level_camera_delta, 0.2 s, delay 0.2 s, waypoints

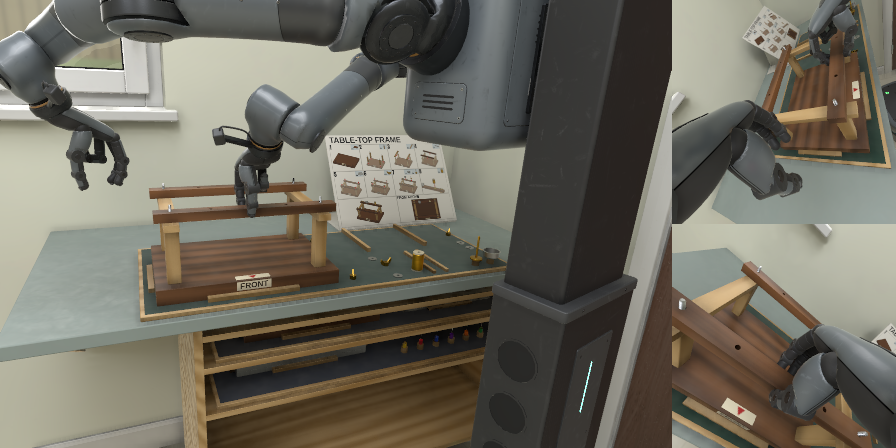R -161 249 903, 1 100 1, -39 -1 92, 26, tips 17 26 123, 25 68 124, 6 68 124, -14 43 56. L -424 193 849, 0 100 -1, -53 -1 -85, 45, tips 16 -16 124, 26 -77 125, 6 -77 124, -13 -41 66. Base. Camera 432, 1 29 96, 100 -4 0

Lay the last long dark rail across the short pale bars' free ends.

R501500500500501501508t500495500i501505500m500505500r500500501 L500500500500500500501t500501500i500500500m500500501r500500499 B500500500
